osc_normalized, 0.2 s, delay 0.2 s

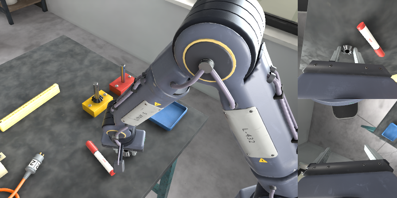R 377 14 1220, 0 0 -100, 0 100 0, 110. L 241 540 867, 26 -1 -97, 5 100 0, 39. Camera -162 474 1506, 70 1 -71, 8 -100 6

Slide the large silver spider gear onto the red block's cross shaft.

[0.000, 0.000, 0.000, 0.000, 0.000, 0.000, -1.00, 0.009, 0.001, 0.106, 0.000, 0.000, 0.000, 0.56]
